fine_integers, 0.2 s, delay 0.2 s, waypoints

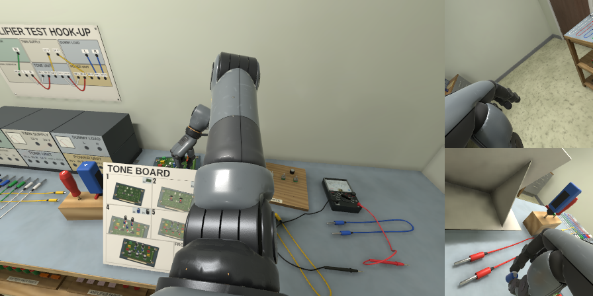R 280 -653 91, -1 2 -100, 74 68 1, 0, tips 16 34 123, 24 56 125, 6 45 63, -13 42 56. L 556 242 384, 0 0 -100, -100 0 0, 96, tips 17 13 122, 29 -106 123, 6 -107 125, -18 -107 121. Base. Head -83 35. Camera 61 -87 608, 10 -81 -58, -99 -12 0
27968,-65274,9065,-12604,-28632,-201,0,1594,3418,12311,2429,5603,12493,560,4505,6319,-1350,4218,5648,55617,24178,38360,22214,-22207,2,9600,1694,1270,12194,2906,-10599,12348,560,-10692,12459,-1799,-10702,12099,0,0,0,-14495,6188

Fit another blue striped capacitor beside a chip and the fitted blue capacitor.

32934,-67357,8922,-16879,-26486,-119,0,1856,4402,12018,2332,4532,12091,560,4408,6441,-1333,4176,5675,55600,24243,38384,22214,-22208,2,9600,1694,1270,12194,2906,-10599,12348,560,-10692,12459,-1799,-10702,12099,1,-5,-2,-14318,6181
